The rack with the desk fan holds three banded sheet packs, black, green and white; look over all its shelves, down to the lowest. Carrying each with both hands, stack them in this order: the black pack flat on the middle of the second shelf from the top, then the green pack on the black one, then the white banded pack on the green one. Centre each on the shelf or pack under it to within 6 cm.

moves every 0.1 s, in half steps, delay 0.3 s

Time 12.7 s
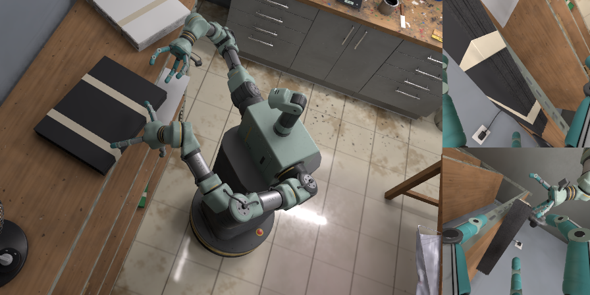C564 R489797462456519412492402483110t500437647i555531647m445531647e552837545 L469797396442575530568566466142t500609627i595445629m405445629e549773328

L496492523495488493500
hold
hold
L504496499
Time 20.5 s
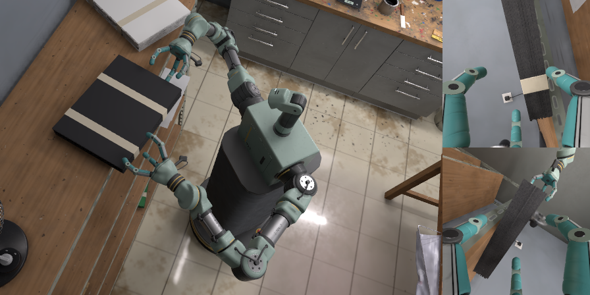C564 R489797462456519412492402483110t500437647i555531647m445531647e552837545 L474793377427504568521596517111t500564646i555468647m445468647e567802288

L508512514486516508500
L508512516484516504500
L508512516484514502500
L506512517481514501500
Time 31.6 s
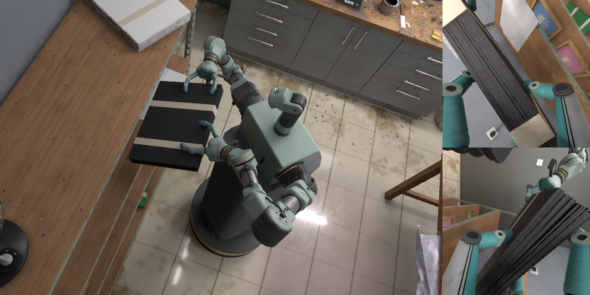C564 R523829457480515403467406492084t500485638i553543645m444536646e571880525 L520824402435552555547585475084t500519640i554462646m444467646e570766306

R440584444509502514500 L439588440498504511500
R441582441509504514500 L438588438500504511500
R442582438509504514500 L438588434501504513500
R447578433510506515500 L439588429501506513500
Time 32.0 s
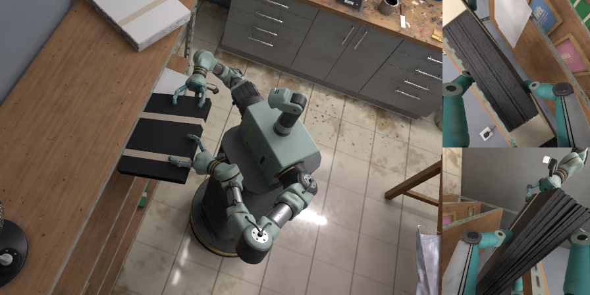C564 R513843449479516403471405491084t500485638i553544645m443536646e571885520 L509838394433549556543587475084t500519640i554462646m444467646e564786296

R451574429512506515500 L441586424503508514500
R461566421515510516500 L445580416504510516500
R469560413515512518500 L447578411506512515500
R475556411516516520500 L446574409506516517500
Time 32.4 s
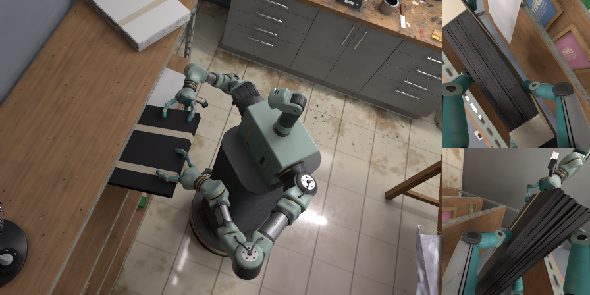C564 R503856439476516404476404490084t500485638i553544645m443536646e569890515 L498852384432544558538589476084t500519640i554462646m444467646e566806288

R478554414516518520500 L443574412506520517500
R474558431516520520500 L435578431506522517500
R466566451515522516500 L427582453506520515500
R457574478512522515500 L418584482502520512500
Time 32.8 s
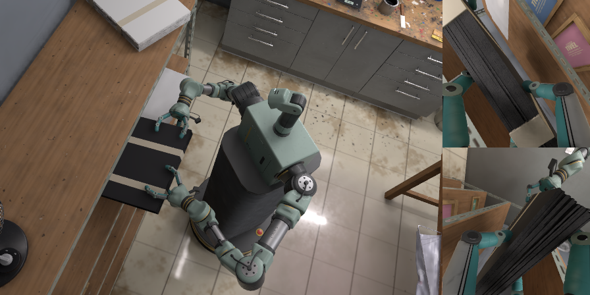C564 R496867426468519407481403486084t500485638i553544645m443536646e566895507 L488865371433536565530593479084t500519640i554462646m444467646e573822283

R452580499509520512500 L413584503499518509500
R451582512508518510500 L415582519497518508500e424576580
R452582520507516508500 L420578526497516508500e423576591
R458578520507514506500 L433574526496512506500e432568590
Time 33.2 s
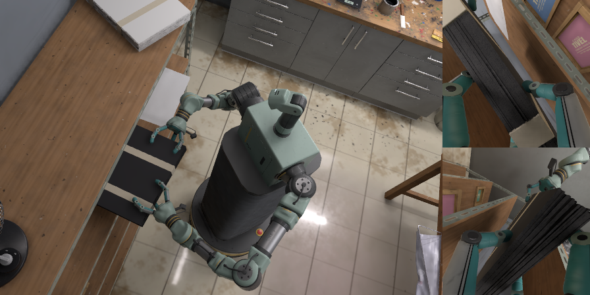C564 R490878418457521412486402483084t500485638i553544645m444536646e570900498 L476878364439529574521596480084t500519640i554461646m444467646e567837289

R467574519506512504500 L446568521498510505500e439556587
R477570513 L461564515
R486566509506506504500 L474562510497504503500
R494560507 L487556505
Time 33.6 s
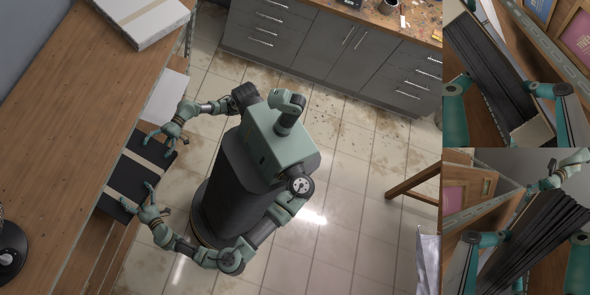C564 R482891420449521416487402484084t500485638i553544645m444536646e574902495 L463891369445527579517596479084t500519640i553461646m444468646e557848302

R500556504 L494552502
R503548503 L500544500
R503540503 L502536499
R505526502 L504522499
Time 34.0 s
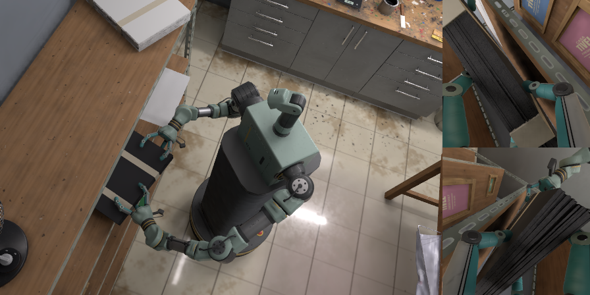C564 R479901422447521418487402484084t500485638i553544645m443536646e576903492 L458902371447527580517596479084t500519640i554461646m444467646e552855312

L504512499
hold
R503500501
hold
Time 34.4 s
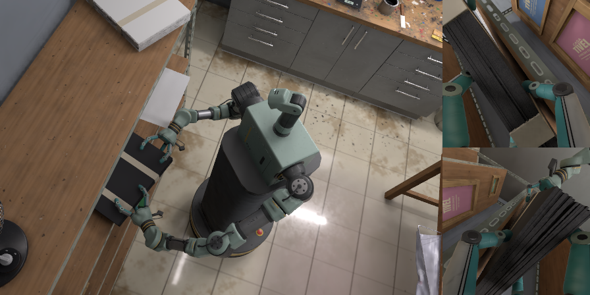C564 R479908422446521418488402484085t500485638i554542645m444537646e577904491 L458908371446526580516596479085t500519640i555462646m445465646e552858315

hold
Rt500515490i496492502m502495501 L504498499t500487493i499508501m502505501
Rt500505497i500496501m501498500 Lt500495498i500503501m501502501
Rt500499500i501500500m499500500 L504498499t500501500i501500500m499500500
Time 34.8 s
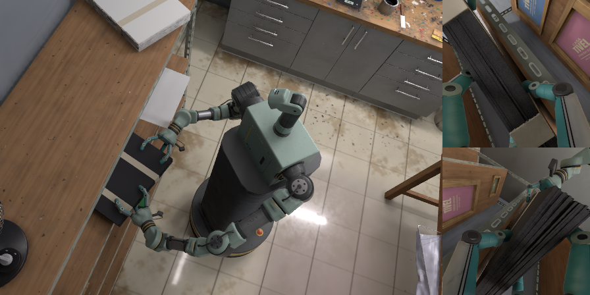C564 R479908422446520418488402483085t500485638i554542645m444538646e578904491 L458908371446526580515597479085t500519640i555462646m445465646e552859316

Rt500498500i502501500m498501500 Lt500502500i502499500m498499500
Rt500499499i503502500m496502500 Lt500502499i503499500m497499500
Rt500500499i505503500m495502500 Lt500502499i505498500m495498500
Rt500477504i512502501m490503501 Lt500524503i511497500m488496500
Rt500458505i511499501m491501501 Lt500542503i511499501m487496500
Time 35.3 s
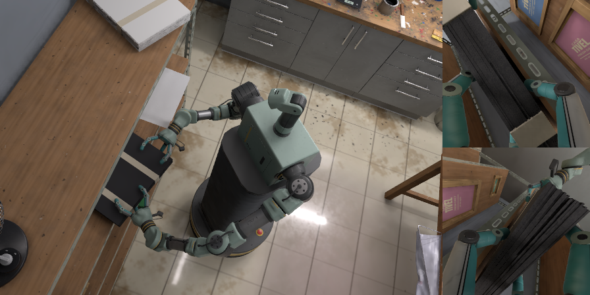C564 R479909422446522419488402482092t500478641i556543645m443539646e577903492 L458909371446527580515596478090t500524642i556461646m444464646e552859315

Rt500456501i507495501m495499501 Lt500545501i506501501m493498500
Rt500472500i500494500m502496500 Lt500524500i499504501m501502500
R504498500t500494500i496494500m505496500 Lt500503500i495505500m505504500
R510494509t500504502i495495500m506496500 L510492492t500494502i494505500m506504500
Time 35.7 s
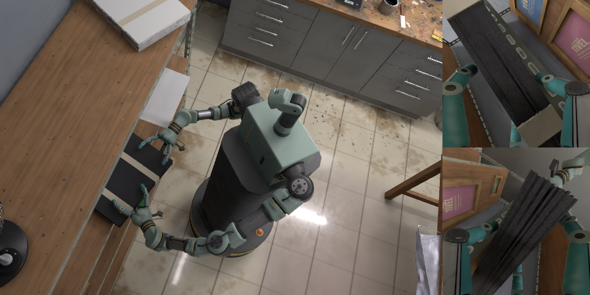C564 R479908422446522419488402482129t500441646i568543646m433541646e577903492 L458908370446527580515596477131t500562646i568459646m431459646e552858315

R517488521i495496500m505496500 L518488480i494504500m506503500
R527482537i495496500m505496500 L527480464i495503500m506503500
R534480545t500501500i494496500m506496500 L534478455t500499500i494503500m506503500
R537484552i494496500 L538482449i495503500m506504500
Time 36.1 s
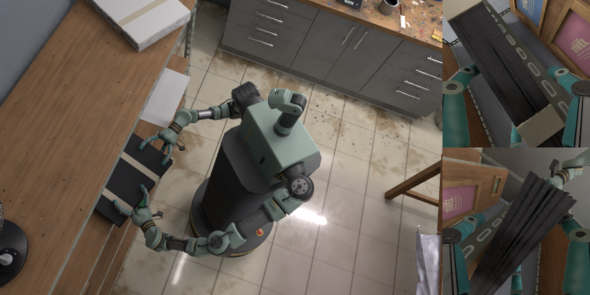C564 R479908424446522419488402481122t500435647i563536647m439536647e578903493 L459908369446527580516596477122t500565646i561465647m438464646e553858314

R537490552 L538488449i497502500
R533494547 L534492455500502500500
R527496537 L527494464
R517496523e515488518 L519496478
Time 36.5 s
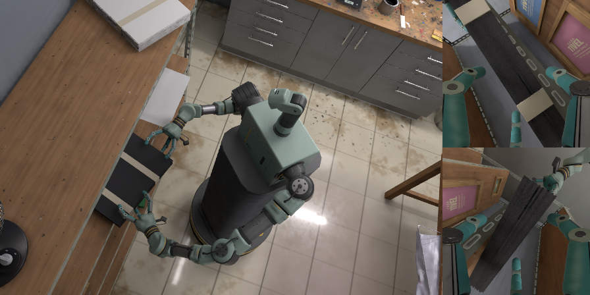C564 R485906431446522419488403481112t500436647i556532647m444532646e584900498 L464906362446528580516596477112t500564647i555468647m444468646e557856306

Re506492511
hold
hold
hold
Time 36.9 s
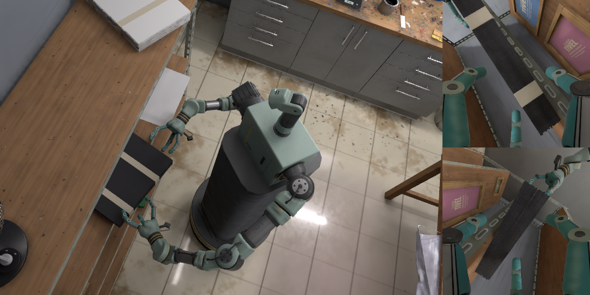C564 R488905436446522419488402481111t500436647i555532647m445532646e588897502 L467905357447528580516596477111t500564646i555468647m445468646e560855302

hold
hold
hold
R503500501 L501498502
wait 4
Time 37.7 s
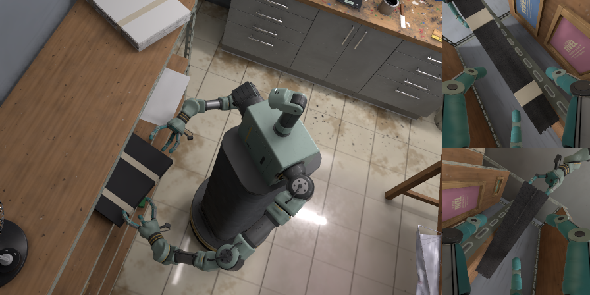C564 R488906436446522419488402481111t500436647i555532647m445532646e588897502 L467905357447528580516596477111t500564646i555468647m445468646e560855303

R515496488497500499500 L506494498500498500500
R531494473494500496500 L507490497501494502500
R551492455491500493500 L512484493503490501500
R568490438488498492500 L516480492503488501500
R579486425486498490500 L520476490503484501500
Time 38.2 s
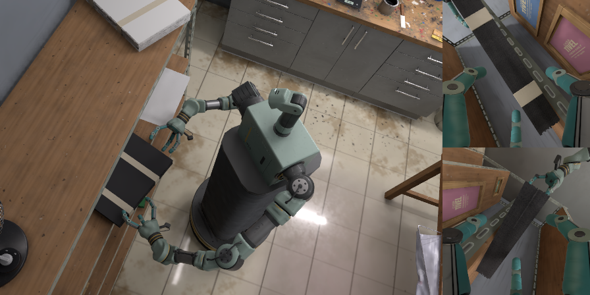C564 R489906435446522419488402482111t500436647i555532647m445532646e589897501 L467905357446528580516596477111t500564646i555468647m445468646e561855302

R576480420482496487500 L519472493505482502500
R553468415478496483500 L517466500505478502500
R524456416473494480500 L512462508508474503500
R491450431473492478500 L501460519506472504500
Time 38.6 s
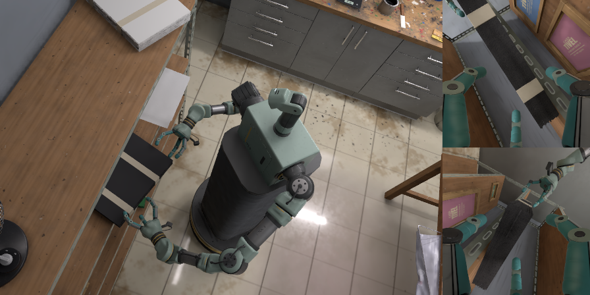C564 R499904426448519417483402488111t500436647i555532647m445532646e598898494 L469903356441526576517596480111t500564646i555468647m445468646e566855297

R468454450475492480500 L490466525505474502500
R452466482481494484500 L475474531505480502500
R445480508487496488500 L464484535503486501500
R445490525493502492500 L458488535500490504500
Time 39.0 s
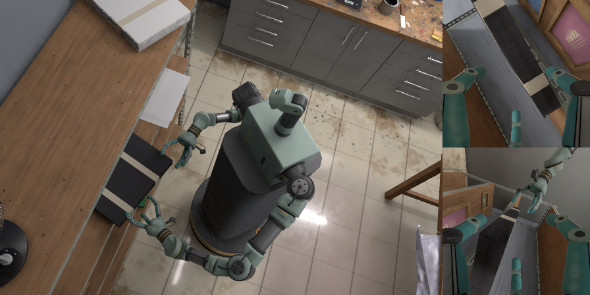C564 R502898413452513413473404501111t500436647i555532647m445532646e595902487 L470897357430523568517597485111t500564646i555468647m445468646e572857293

R445494530497508497500 L456492532496494506500
R445496530500514500500 L458494531494496507500
R443496530503516503500 L456494530492496507500
R440496529505516502500 L452496531492496507500
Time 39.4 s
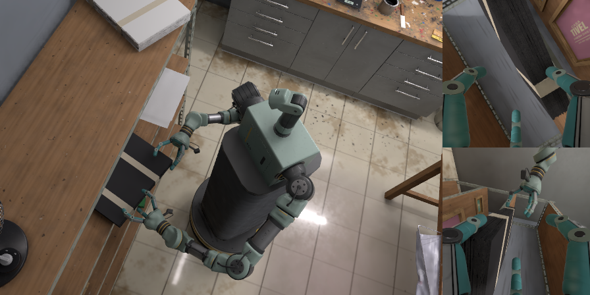C564 R494895413454510412466406508112t500436646i555532647m445532646e586904486 L464895362425521563517598488111t500564646i555468647m445468646e568860298

R437496530505516502500t500502500 L450496532492498507500
R437498532505518502500 L449496534492498507500t500498501
R436496533505518502500 L447496535490498508500
R436496533505518502500t500503501 L447496535490496508500t500497501
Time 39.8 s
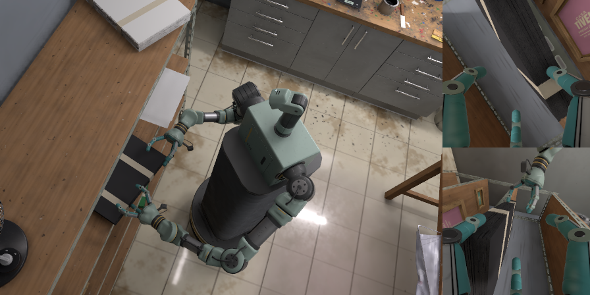C564 R485895418447511416467406509112t500435646i555532647m445532646e581905485 L457895366423521560514598484112t500565646i555468647m445468646e562860304

R434496534505518502500 L447494535490496508500
R436496533504518500500 L446496533490496508500
R436496533504520500500 L446496533490496508500
R439496530504518500500 L448496533490496508500t500497500
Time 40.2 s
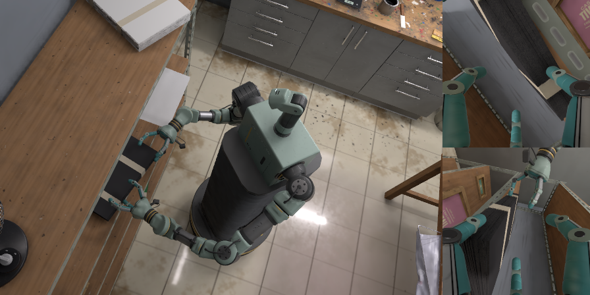C564 R474895423439512421468406510112t500436646i555532647m445532646e575906484 L449895372421521558511597479112t500564647i555468647m445468646e556861312

R440496529503518503500t500503500 L452496531492498507500
R444496528503516503500 L455496528491498505500
R449496524504514500500 L459496526491498505500
R457496521504512500500e466500494 L464498522493498505500
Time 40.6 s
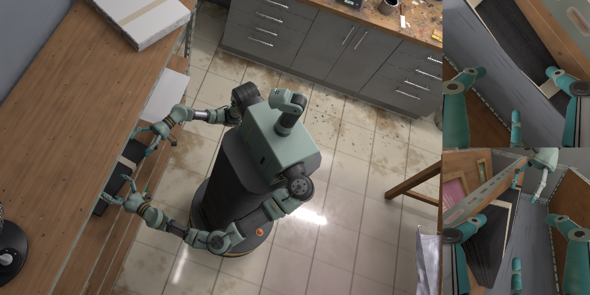C564 R464895429432514428469405511112t500436647i555532647m445532646e570907482 L440895377419521555508596474111t500564647i555468647m445468646e550861321

R464496518503512501500e472500494 L471498520495498504500
R478496510503510501500 L485496512497498503500t500499500
R497494503 L501494504497498503500
R521492492 L522492491
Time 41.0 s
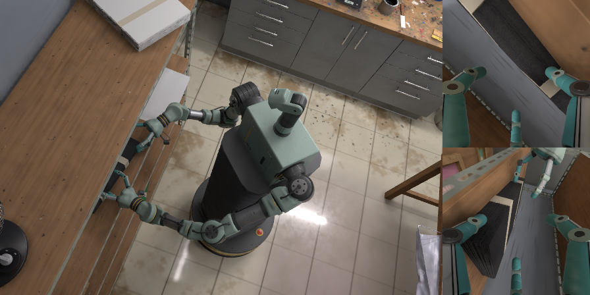C564 R455895433427515434470405511111t500437647i555532647m445532646e565907481 L433895381419522554506595470110t500563647i555468647m445468646e545859330

R540490482 L542490480
R558488474t500501500 L560488473t500501500
R570486469t500498500 L570488469
R568488470 L568488470
